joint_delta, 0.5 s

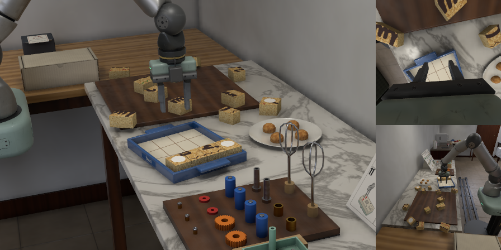R joints -16 37 -44 110 34 47 48, 497 -153 883, 0 0 -100, 100 -9 0, 51. Torso joints 488. Base. Camera 112 -1575 1441, 26 89 -38, 95 -30 -5

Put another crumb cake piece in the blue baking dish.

R434478589480431489307500 B500500500
